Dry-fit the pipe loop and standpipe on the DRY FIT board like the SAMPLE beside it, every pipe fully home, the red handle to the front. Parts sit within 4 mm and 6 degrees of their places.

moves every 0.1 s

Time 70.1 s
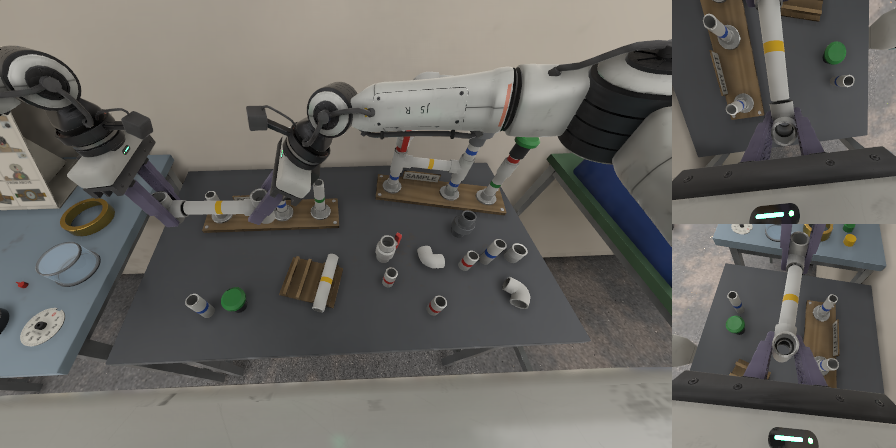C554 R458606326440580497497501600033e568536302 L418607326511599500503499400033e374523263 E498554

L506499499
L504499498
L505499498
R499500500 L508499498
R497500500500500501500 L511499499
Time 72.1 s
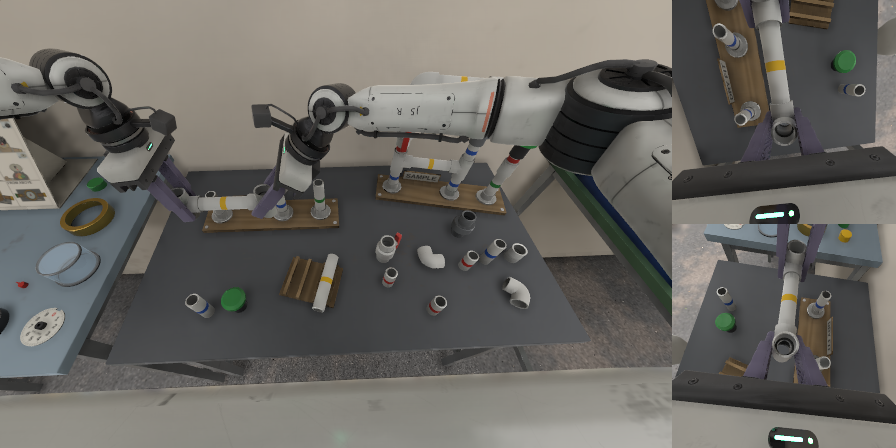C554 R458609334440580497497502600033e564541302 L423611333512599499503498400033e379524271 E498554

R499515531501500500500 L499515531501500500500e518507522
R499512525 L499512526
R500506514 L500507515
R500502505
hold
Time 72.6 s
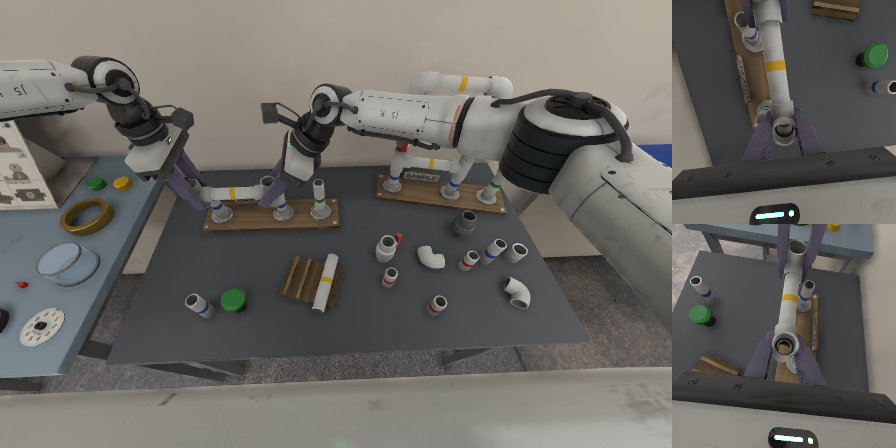C554 R458615345440580497497501600033e557547302 L423616344512599499502499400033e386528278 E498554

hold
L500500500
R500500504 L500500504
R500502516500501500500 L499502516
R500504525 L498504526501500500500
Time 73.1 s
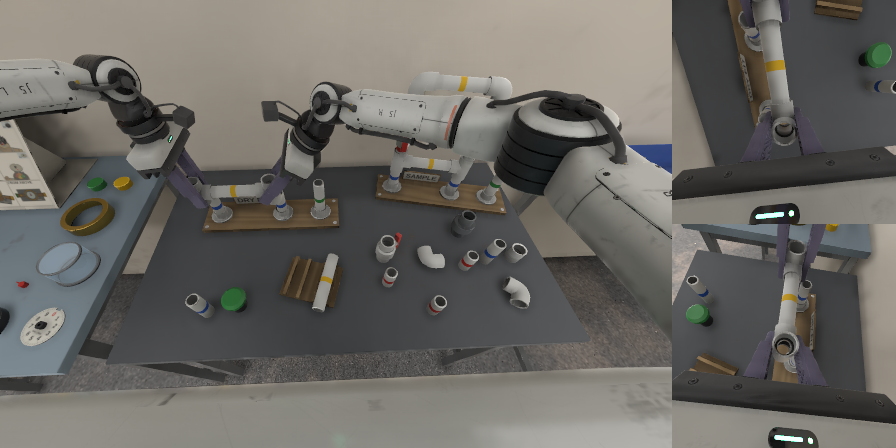C554 R458615348440580498497501600033e555548302 L423617347512599500503499400033e388529281 E498554

R500505525501501500500 L498504525
R500504518 L498503518
R500504509 L499503509
R500505502 L499504502
R500507500 L499507500
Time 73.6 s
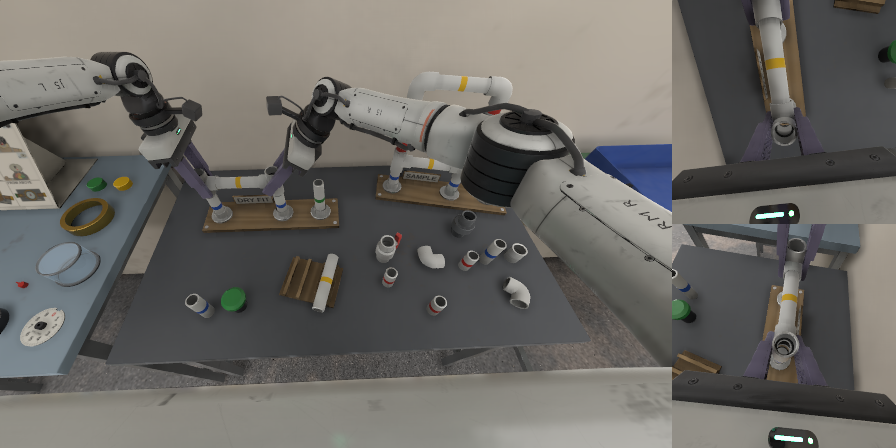C554 R458618356440580499498500600033e547551301 L422619355512599500502500400033e394532285 E498554

R500509500 L500509500
R500510501 L501510500
R499512501500499500500 L501512500
R499519501 L501518500
R499522500 L501521500
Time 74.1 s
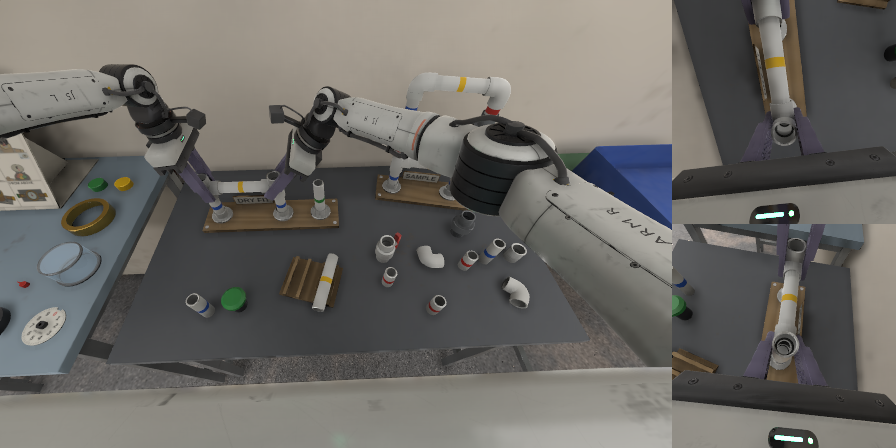C554 R458622357439580498497500600033e544554301 L422624356512599501503500400033e394535287 E498554

R499518500 L501517500
R499511500 L501511500
R499507500 L501507500
R499503500 L501503500
hold
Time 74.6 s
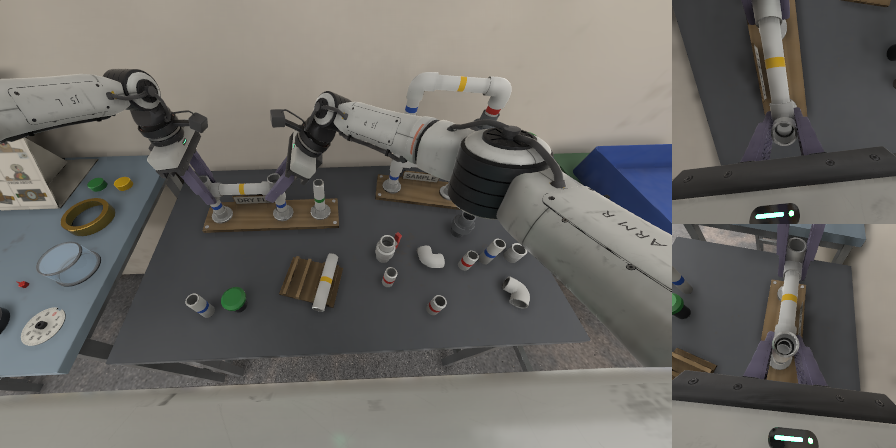C554 R458623356439580498497500600033e544555300 L422625355512599500503500400033e394535286 E498554

hold
R499503500500500499516 L501503500500500500516
hold
hold
hold
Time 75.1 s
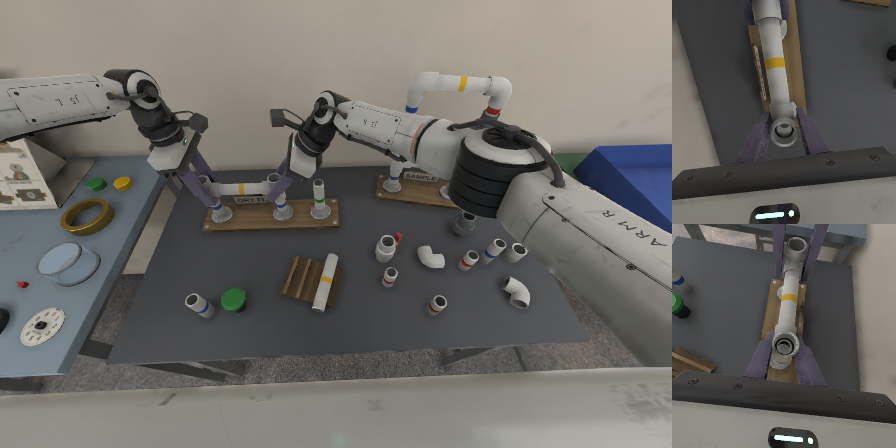C554 R458623356440580498497500600038e544555300 L422625355512599500503500400049e394535286 E498554

hold
hold
hold
R501499500 L499499500
R502498500 L499498500
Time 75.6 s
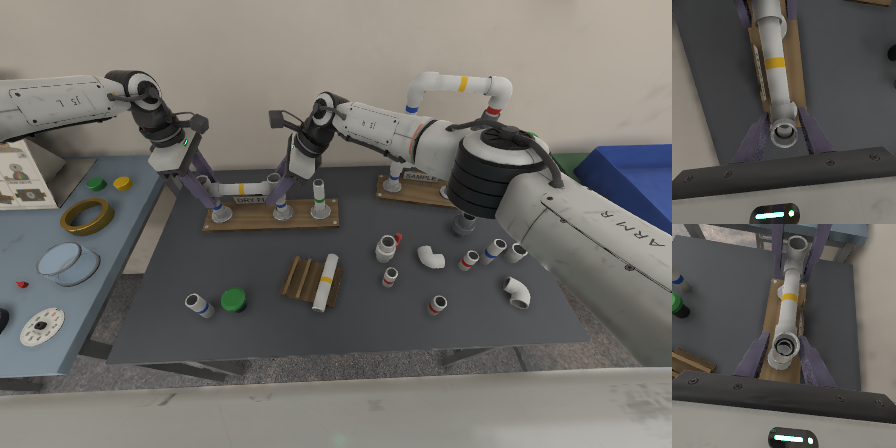C554 R458624356440580498497500600049e544555300 L422625355512599500503500400048e394535286 E498554

R501498500 L499498500
R500498500
R503491501 L499490500
R507480501 L499477500
R513468500 L503466498500500499500
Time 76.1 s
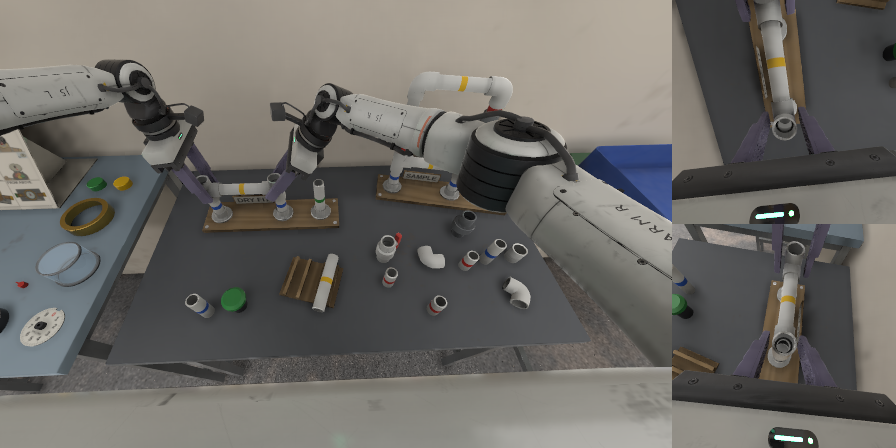C554 R459619356440580498497500600049e548552301 L422620355512599501503500400048e393533285 E498554

R518461499500499500500 L508461495500499498500e495479494
R530467495500499499500 L522470489500498497500e495480493
R543482490500498498500e548481501 L539487481500498496500
R551494488 L549500477500498496500
R552500487499498499500 L551504477500498495500
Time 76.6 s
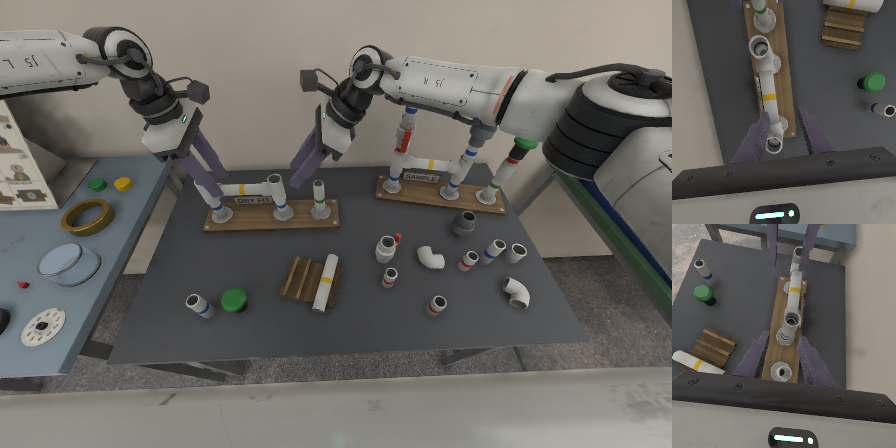C554 R478606353442581498496499600049e571542302 L437609347517599502506501400048e391525282 E498554

R552504486499497498500 L551507476500498495500
R552504486 L550508476500498495500
R552505486500498498500 L550508477500498495500
R552506486500498497500 L551508477500498495500e512498508
R552505486499498497500 L551508477500498495500e514497509
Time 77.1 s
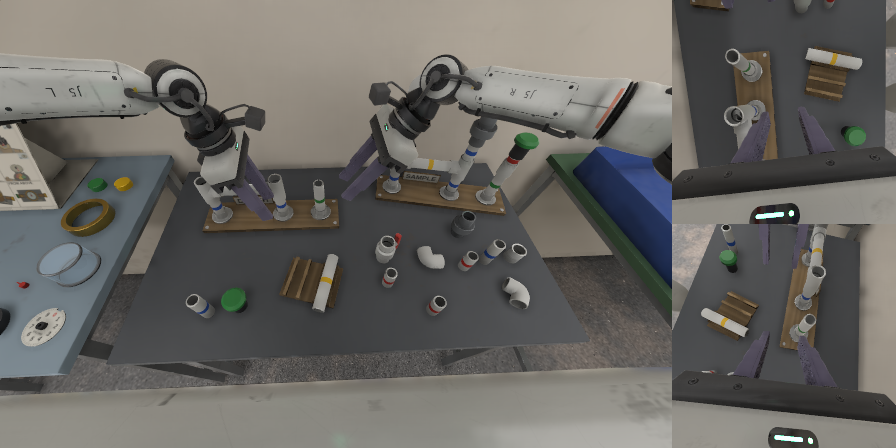C554 R507608345445583496492499600049e596541293 L465612334525597503510500401048e394524284 E498554

R552504486499498498500 L550507477500498495500e516498510
R552505486500497498500 L550507477501498494500
R552506486500497498500 L550508477501498495500
R551505487499498498500e527496476 L550508477500498495500
R551504486499498498500 L550508477500498495500
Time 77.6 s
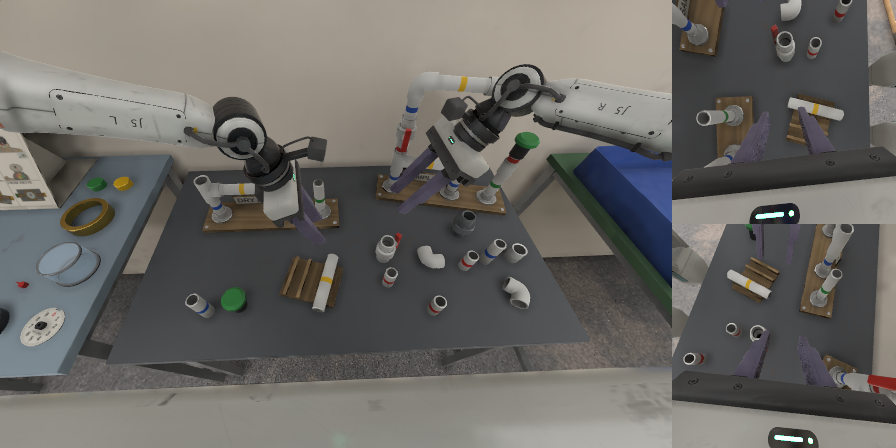C554 R536610337448585494488500599049e614541280 L493616321534594505514500401048e406523291 E498554

R552504487500498498500 L549508477501498495500
R552505486500498498500 L550508477501498495500e535499512
R552505486500498497500 L549510478501498495500e538501511
R552505486500498497500 L548513479501498495500e540507510
R552505487500498498500 L540516484501498495500e534512508
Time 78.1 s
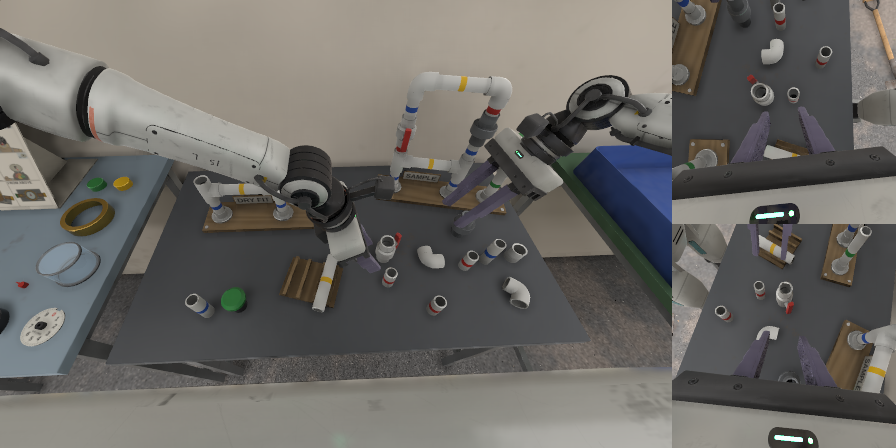C554 R562612329451587493485499599049e625540265 L517621309541591508517500402048e427524297 E498554

R552506487500498498500 L529519490e526513505
R550508486500498498500 L516515495500499498500
R549510486500498498500 L506506499
R539514489500499498500
R526519492500499498500
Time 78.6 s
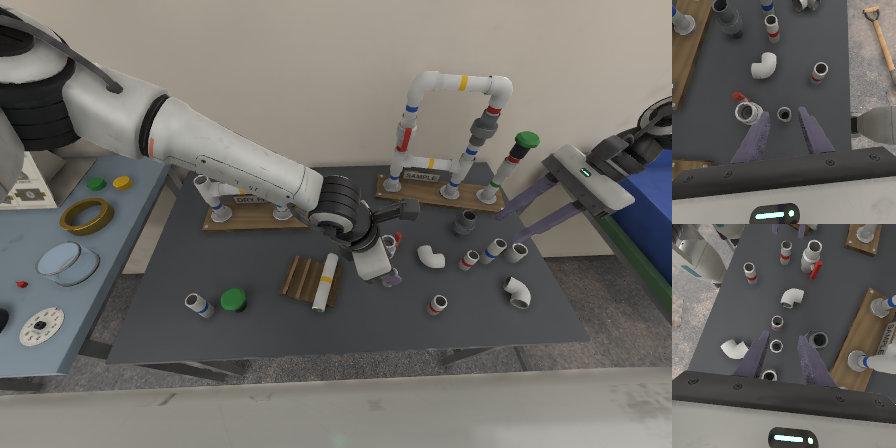C554 R591617321454589492482499598049e631541254 L529628305544589509519500402048e434528299 E498554

R514516496
hold
R500501500
hold
R499500500500500500493 L500501500500500500493
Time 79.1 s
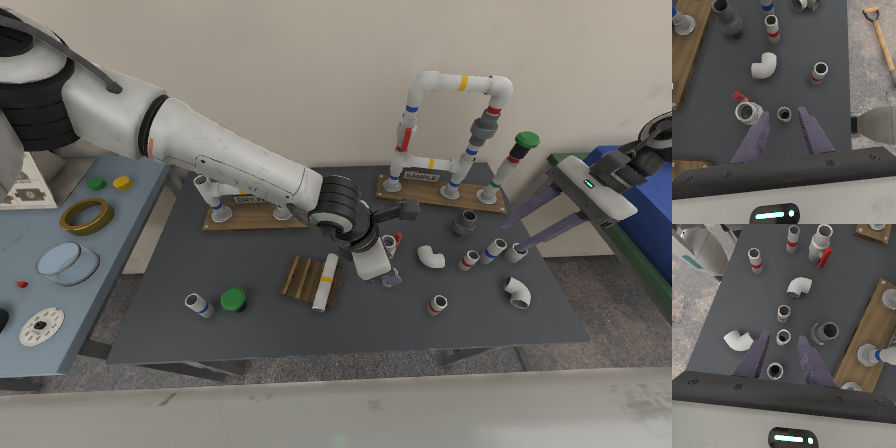C554 R595622320455589492481499598049e631542253 L529628305545589509519500402048e434528299 E498554

R497508499 L501507500
R494520499 L504516501
R492529499 L506522501
R492531499 L506523501
R493527498e496504509 L504520501
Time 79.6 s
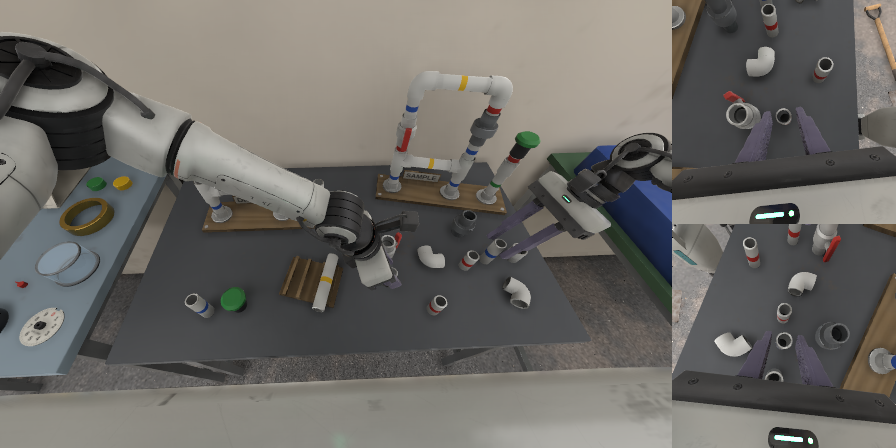C554 R592633319455589491481500598042e630545256 L531636305544589509519500402041e438535299 E498554

R495520499500500499500e497502505 L503515501
R498511500 L502508501
hold
R500500500 L500500500
hold
R500500500500500500460 L500500500500500500460
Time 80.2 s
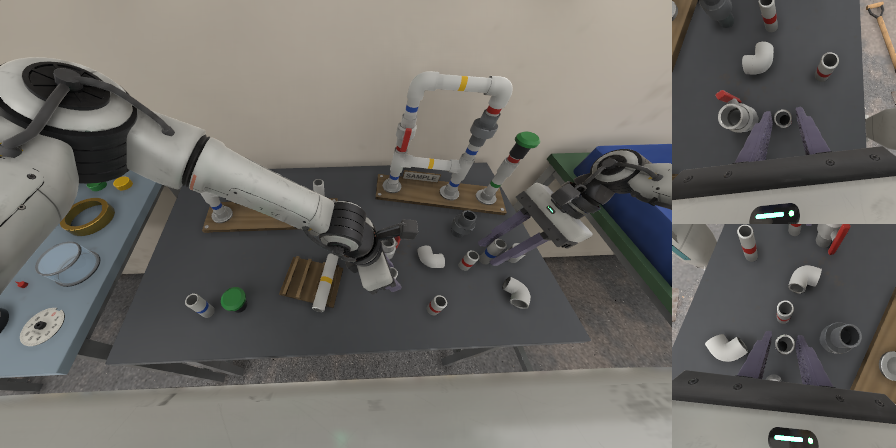C554 R590639319456589491481500598042e629546257 L532641305545589509519500402041e439539299 E498554

R500500500500500500460 L500500500500500500460
R500500500500500500460 L500500500500500500460
L500500500500500500468
R500500500500500500490
R500500500500500500490
R500500500500500500490
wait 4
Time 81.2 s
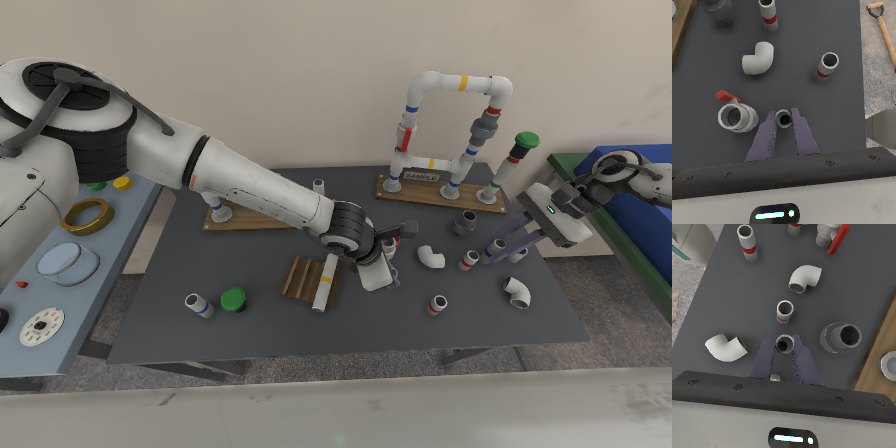C554 R590639319456589491481500598026e629546257 L532641305545589509519500402025e439539299 E498554

R499492500 L498493501
R498481500 L496483501
R492470502500502500500 L486478504e486481499
R483462505500504501500 L472477508500499500500e474478497
R476457508500504500500 L461479512e462479494
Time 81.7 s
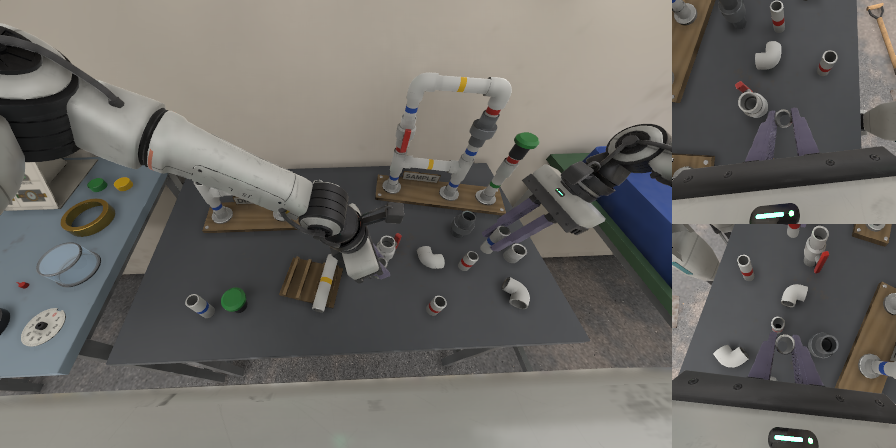C554 R586627320455589493484499599026e630543255 L525632308544589510520501402025e432531299 E498554

R471456509499504500500 L456481514499499500500e458483491
R467458510499504500500 L453483515e457486488
R463462511500505501500 L452485514500499500500e457490485
R458468513500505501500 L452487514500498500500e456494482
R454474514500504500500 L452487514e459496480
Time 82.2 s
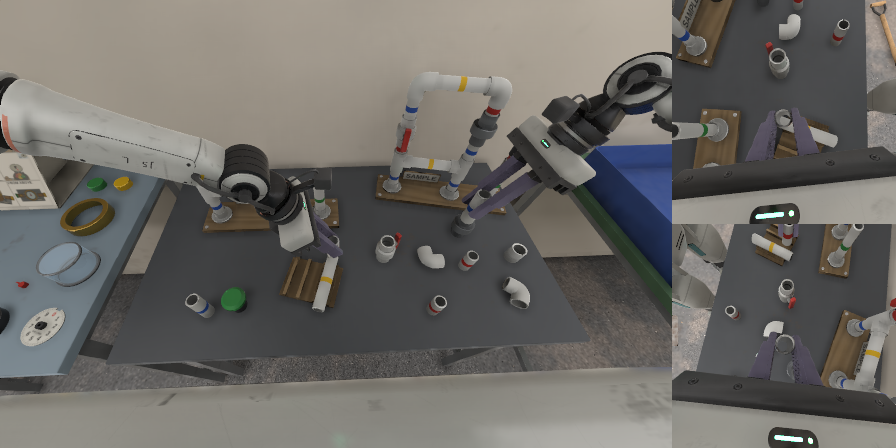C554 R565603327455589497493500600026e628538260 L496622317545589510523500403025e407524292 E498554

R451481514500504500500 L453486515
R450486515500505501500 L453486515500499501500
R449491516500505501500 L452486515
R448495516500505500500 L452487515500499500500
R447498516500505500500e472494530 L452487515499499500500
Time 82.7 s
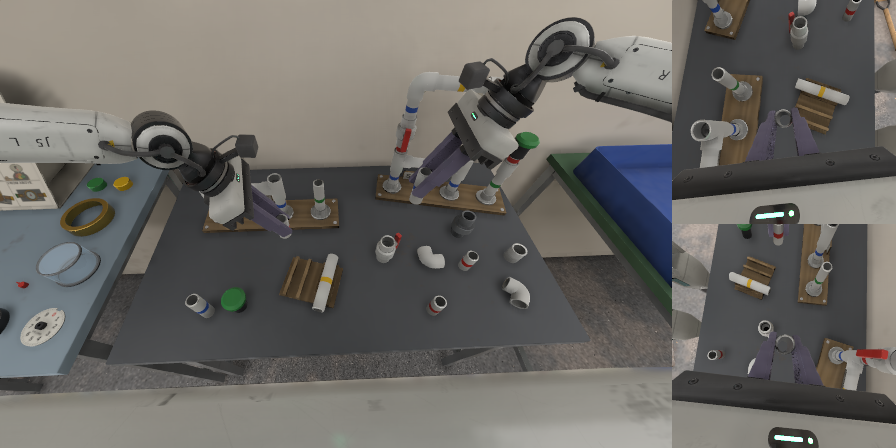C554 R536598336455589500502501600026e616535277 L470614325545589511525500403025e386525278 E498554

R448499516501505501500e470492528 L452487515499499501500
R448500516501505501500e467494527 L453486515500498501500
R448500516500505500500e464497526 L453486515
R448499516500505500500 L452486515500499500500
R448500516501505500500 L452487515
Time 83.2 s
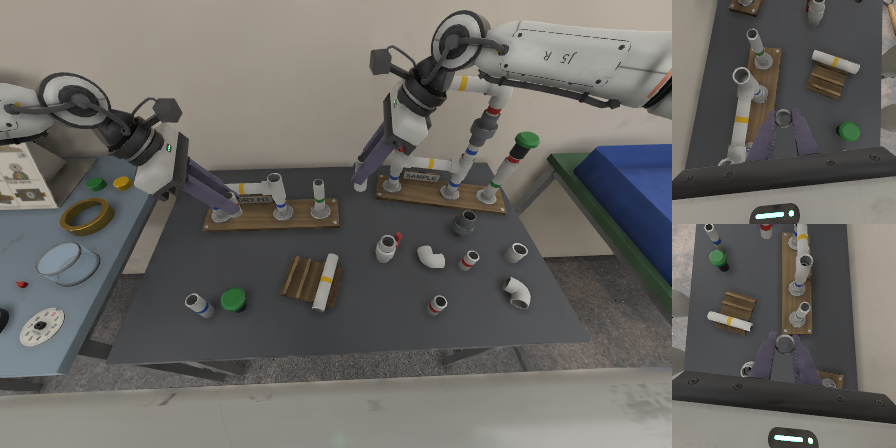C554 R507597345456590504511502599026e597532292 L443606334544589512527499404025e375527266 E498554

R448500516501505501500 L452487515500499501500e492500488
R448500516501505501500 L453487515500498501500e495498492
R449500515501505500500 L459488513e497499495
R449500515500505500500 L467490511
R455500514500504500500 L479494507
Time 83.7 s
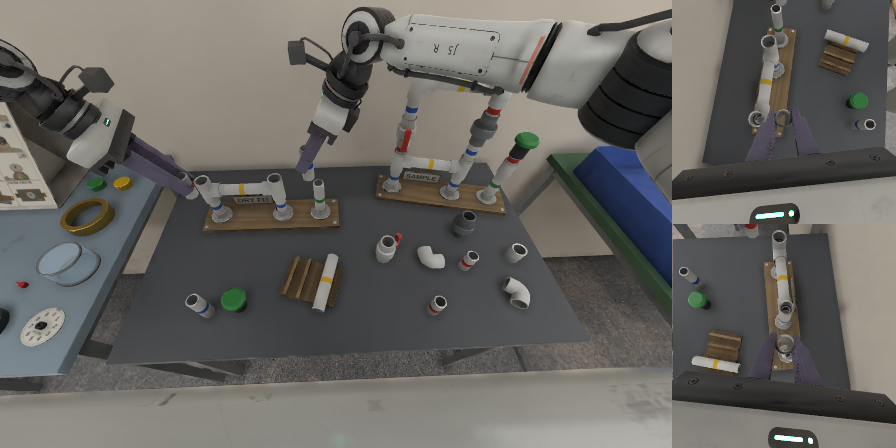C554 R479598354456590507520502598026e570532302 L421600341544589513529499404025e372528261 E498554

R463500512501503501500
R477499508501502501500 L499500500
hold
hold
hold
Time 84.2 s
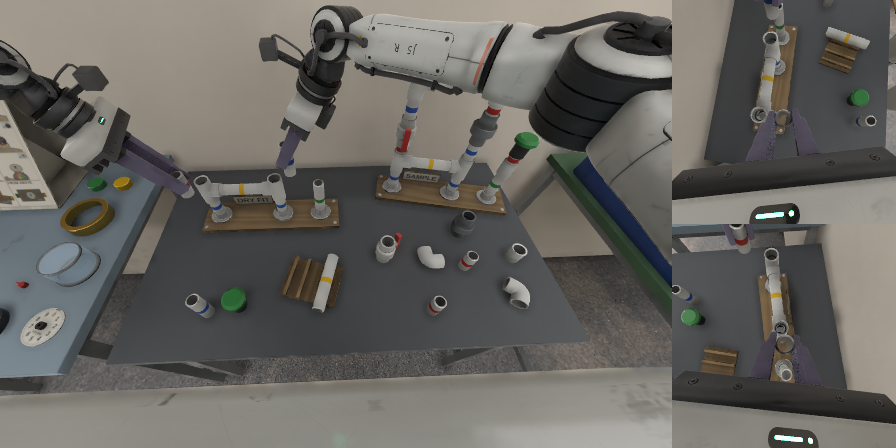C554 R471598357456589509522501597026e558533303 L420600341543589512529500404025e372528261 E498554

hold
R487502500 L501501518
R475504500501500500500 L502502535
R475506501 L503505535500500500500
R483505501 L502505525
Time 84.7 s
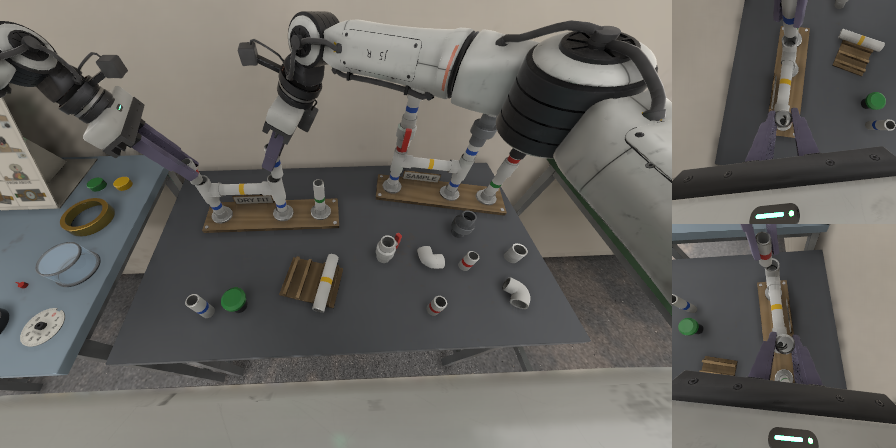C554 R463599357456589510522501597026e550534302 L421601352544589512528499404025e379529271 E498554

R491504500 L501504513
R497505500 L500505504
R500507500 L499507500
R501509500 L499508500
R501510500 L500510500
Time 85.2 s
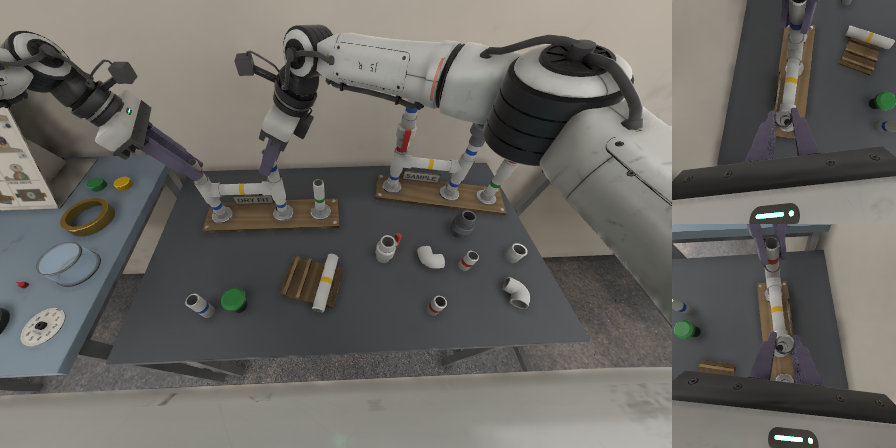C554 R460603357456589510523500597026e548537302 L421605356544589513529500404025e381531274 E498554

R500512500 L501511500
R500517501 L500516500500500500500
R500520500 L499520500
R500519500 L499519500
L499515500
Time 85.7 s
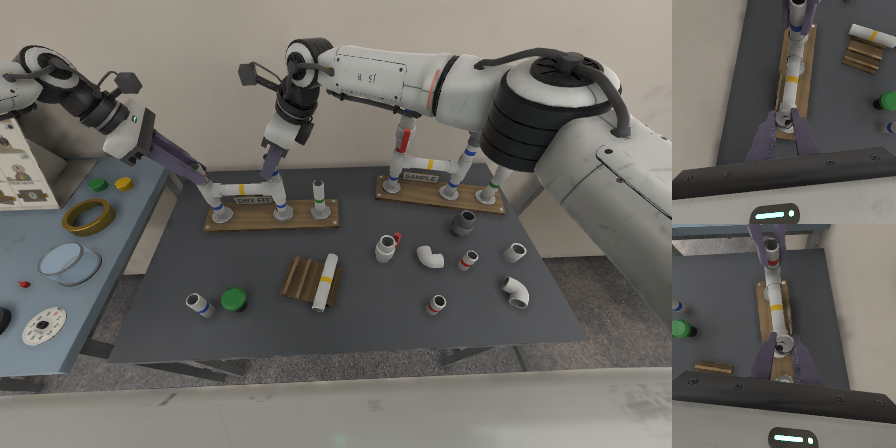C554 R460606358455589511523499597026e547539303 L421608357545588514529501404025e381533275 E498554

R500510500 L499510499
R500507500 L499507499
L499506500
R500506500
hold
hold
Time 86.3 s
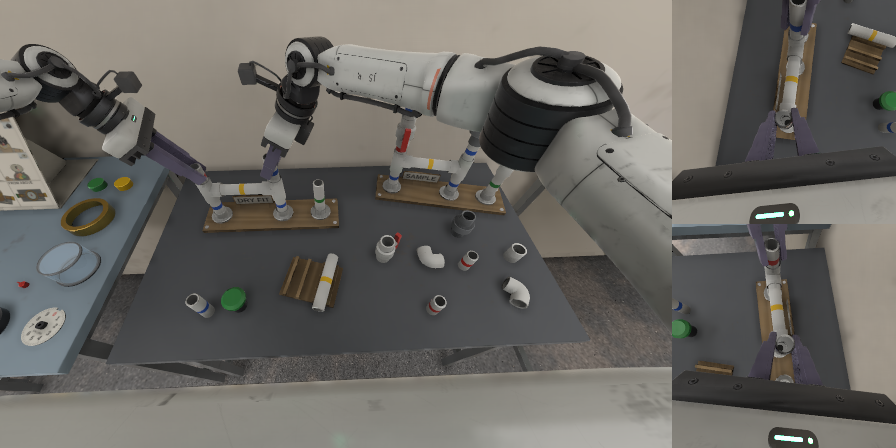C554 R460606357455589511523500597026e547539302 L422608356544589514529500404025e381533275 E498554

R500511500 L499510499e502498503
R500515500 L499514499e502500503
R500519500 L499518500
R500521500 L499521500
R500520500
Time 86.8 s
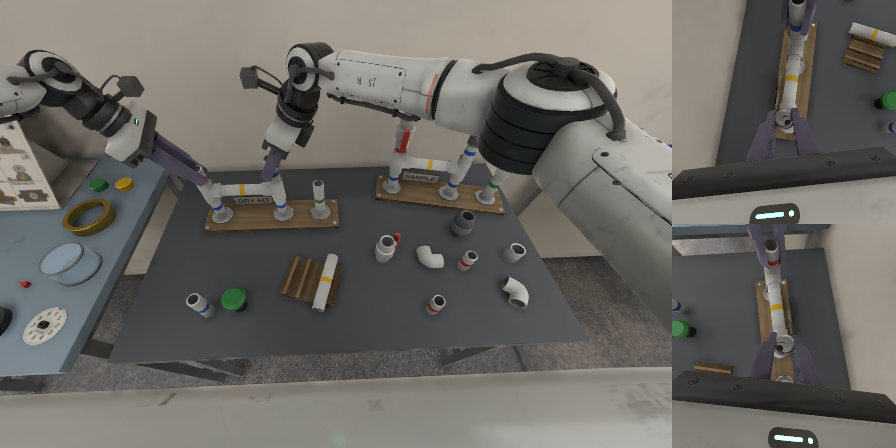C554 R460607358455588511523499597026e547540303 L421609357545588514529501404025e381533276 E498554

R500518500 L499517500
R501511500 L499511500
R501504500 L499504500
R501503500 L499503500
L499502499
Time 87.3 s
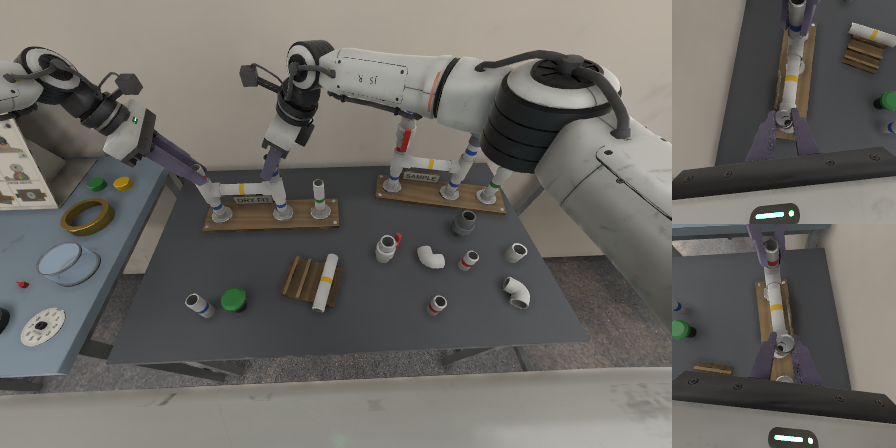C554 R460607357455588510523500597026e548539302 L422608356545588513529500404025e381532274 E498554

R501503499500500498500
hold
hold
R501503500499500499524 L499502500499500501517
hold
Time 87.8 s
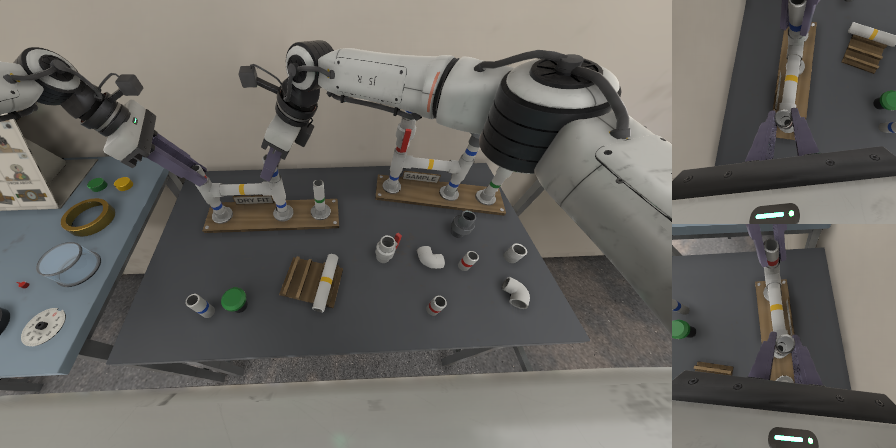C554 R460607357455589511523500597025e548539302 L422609356544589514529500404025e381532274 E498554

hold
hold
R500500500500500499500
hold
hold
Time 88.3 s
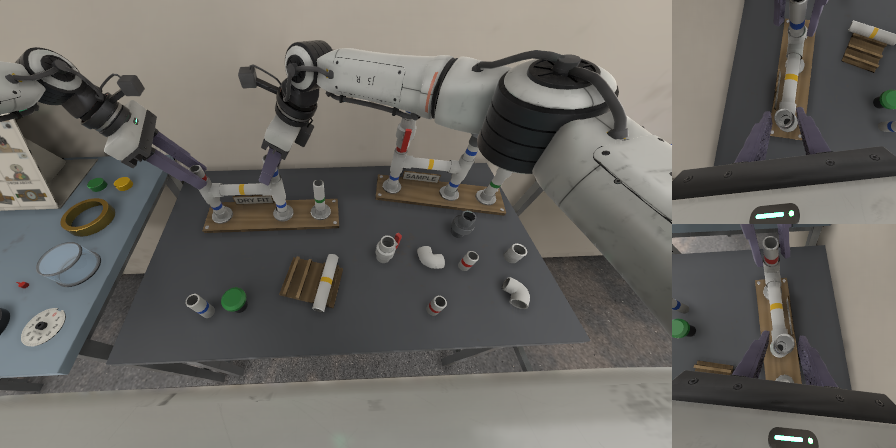C554 R460607357456589510523500597049e547539302 L421609356544589513529500404042e381532274 E498554

R500500500
R499499500 L500499500
hold
R500497499 L500498500
R503488499 L498489499
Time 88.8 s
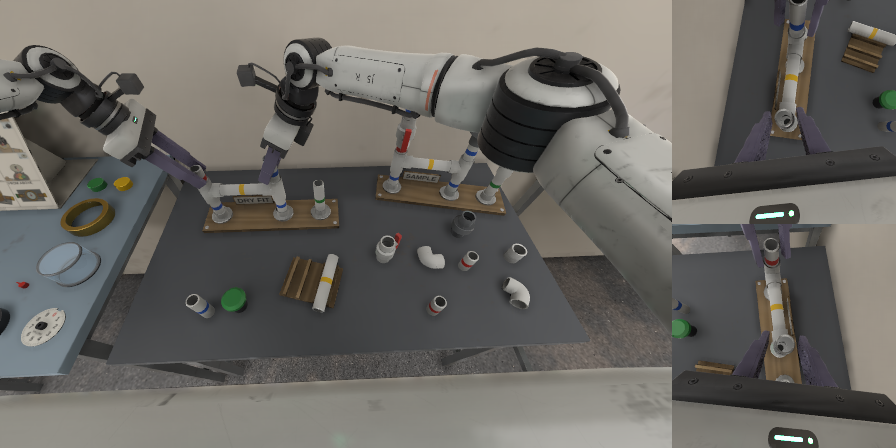C554 R460606357456589510523500597049e547539302 L421608355544589513529500404042e381532274 E498554

R507476499 L497477497
R514467498 L505470492500502499500
R523467496 L517469487500504498500
R537480495500501500500 L532476483501505498500
R548496494 L543485479501506499500
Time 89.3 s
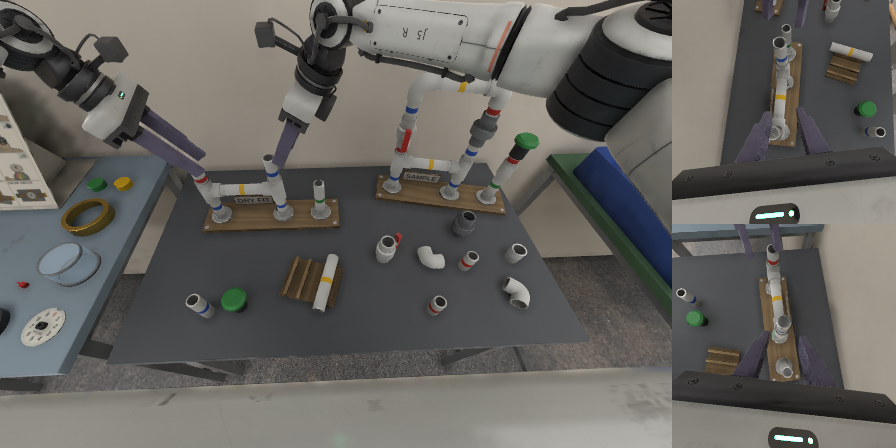C554 R474592355456589511524499597049e561530302 L431594349546588511523500403042e378526270 E498554

R552506493499501500500 L548492478500506498500e501490498
R552509493499501500500e549499491 L548496478500506498500
R551511494 L547501478500506498500
R551512494499501500500 L547504478500506498500
R552513493 L548507477500506497500
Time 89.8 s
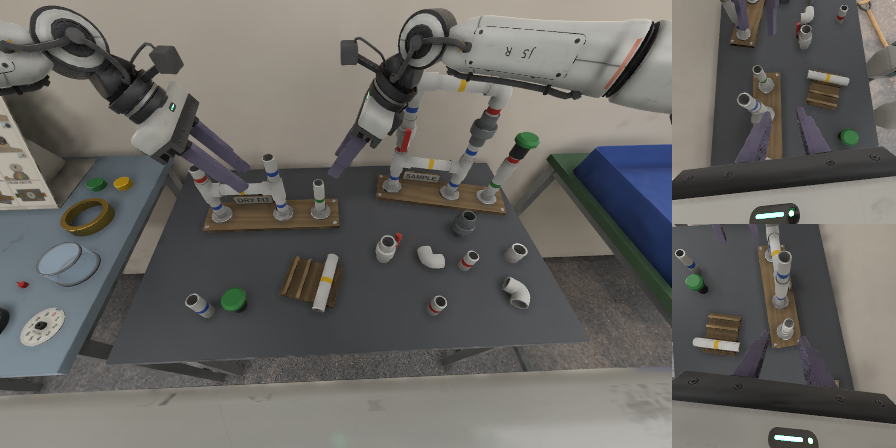C554 R500596351456589512526500597049e588530297 L455593337549587507513501401042e380523271 E498554

R552512493500501499500 L548509477500507497500
R551512494500501499500 L546511478500507498500
R551512494499501500500 L546513478500506498500e516499516
R551512494499501500500 L546514478500506498500e518499517
R551512494 L545514478500506498500e520502518
